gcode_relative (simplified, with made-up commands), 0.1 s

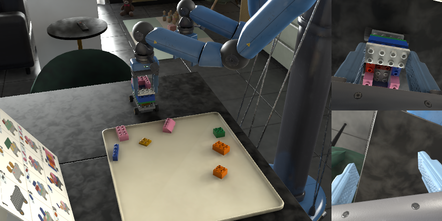R 283 -328 839, 1 -1 -100, -50 87 -1, 94. L 508 -90 848, 0 0 -100, 100 1 0, 63. Base. Camera 747 1131 1542, -21 -82 -53, -97 26 -1

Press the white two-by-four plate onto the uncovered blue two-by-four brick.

T2 G91 G1 X-0.1 Y-0.1 Z-1.1 A0.0 B0.0 C0.0 S53.1
